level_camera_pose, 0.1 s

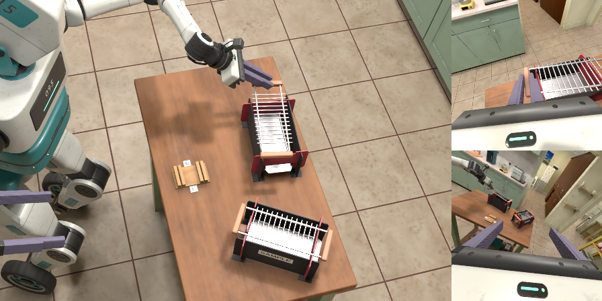R -285 1262 574, 90 35 25, 37 -32 -87, 128. L 215 1511 1137, 78 62 6, 8 0 -100, 14. Camera 2529, 5 86 51, 100 -6 0
R429816393590535525537468413128 L554878534578562506508500400014

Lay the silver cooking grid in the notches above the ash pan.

R429816393590535525537468412128 L555879533578562512515500401000
